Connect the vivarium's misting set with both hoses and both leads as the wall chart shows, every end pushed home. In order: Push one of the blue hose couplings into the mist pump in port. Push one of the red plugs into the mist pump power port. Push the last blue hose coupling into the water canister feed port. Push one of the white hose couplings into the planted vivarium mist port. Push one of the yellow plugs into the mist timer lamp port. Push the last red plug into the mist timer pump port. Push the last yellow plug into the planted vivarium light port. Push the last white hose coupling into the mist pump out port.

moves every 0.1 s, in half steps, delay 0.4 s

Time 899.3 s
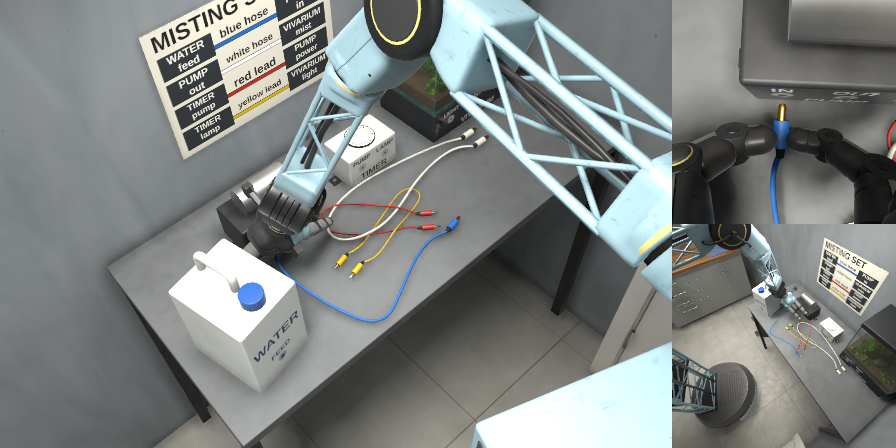C551 R447770447471589535577500564007t500482658i530626655m500512660r470626655e521607404

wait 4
R495504503500498500500
R490508508
R490506510
R492500509
R494496509
R494494509i500501499
R494492511i500502497
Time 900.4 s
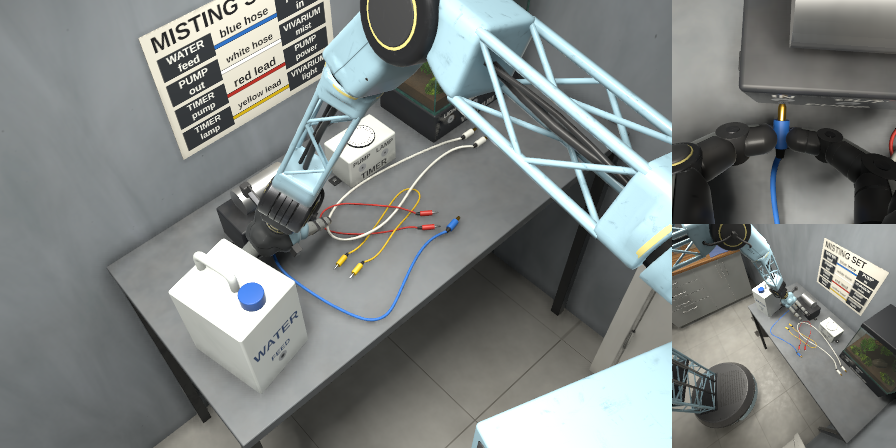C551 R446771448471589535577500564007t500482658i530627655m500512660r470626655e520608403

R494492511i500503497
R494492511500494498500i500501498
hold
hold
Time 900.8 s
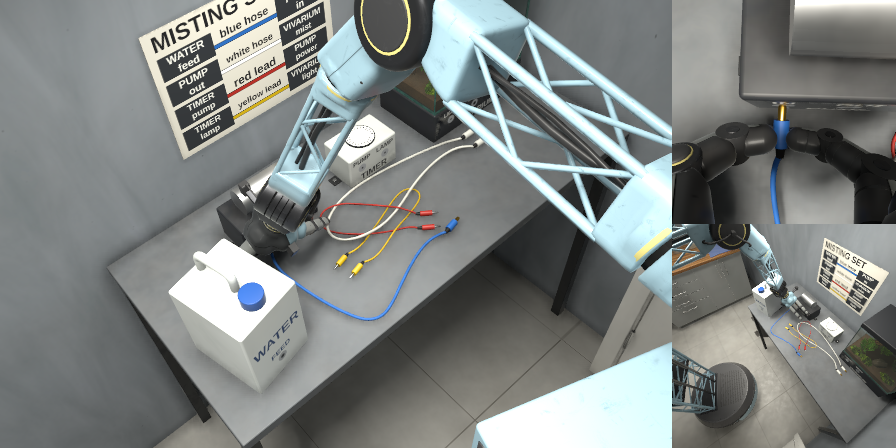C551 R445771449471589535578500563007t500482658i530628654m500512660r470626655e518608402

hold
hold
hold
hold
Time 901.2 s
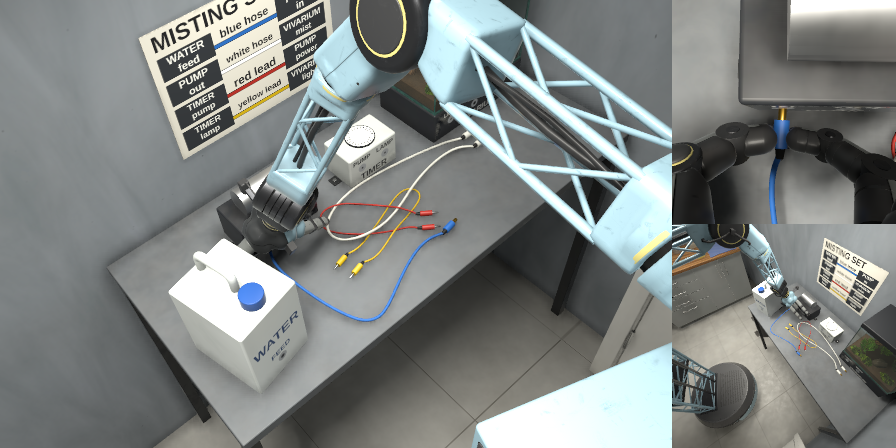C551 R445770449471589535579501561007t500482658i530627654m500512660r470626655e517608401

hold
hold
hold
hold
R498498502500494498500t500504498i500499502m500493497
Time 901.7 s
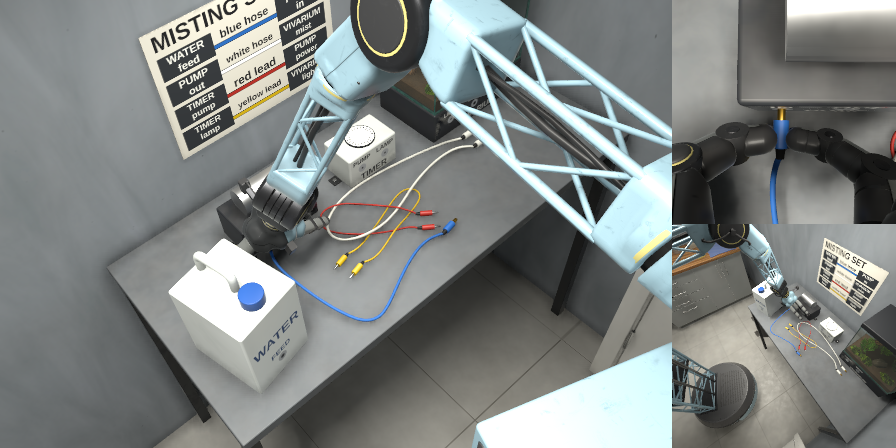C551 R445770449471589535579501561007t500482658i530626654m500512660r470626655e517607401

R498500500500496498500t500501500i500500501m500499500
R500502498500496498500t500499500i500499500m500501500
R500502498500498498500
R507508495506504501500t500498500m500501500
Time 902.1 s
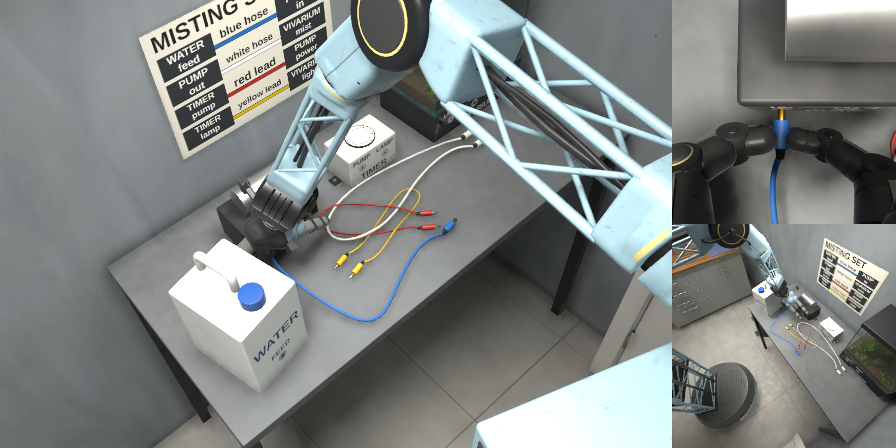C551 R445770449472589535579501561007t500482658i530627654m500512660r470626655e517607401

R510512490511510504500t500498500m500502500
R512514490515516505500t500495500i500504496m500505500
R508510489517516505500m500507500r500499501
R504508490511510504500i500504496
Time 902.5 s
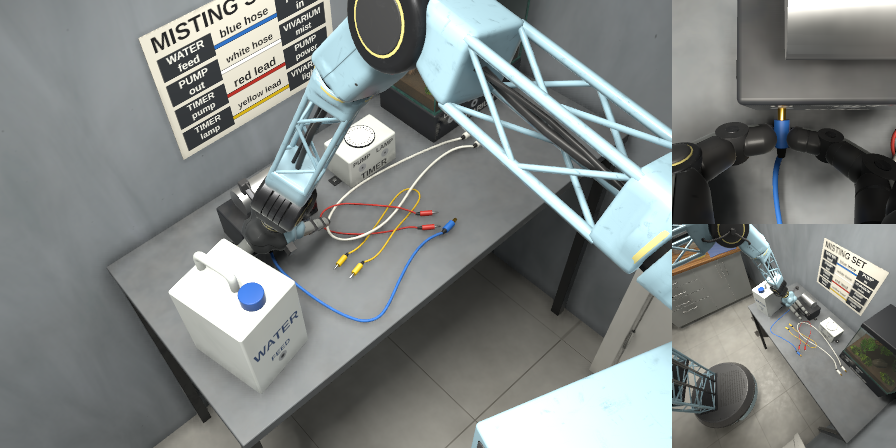C551 R445770449472589537580500560009t500481658i530625657m500513661r470626655e516607401

Rt500500499i500505495
Ri500504496r500499501
Rt500501500
hold
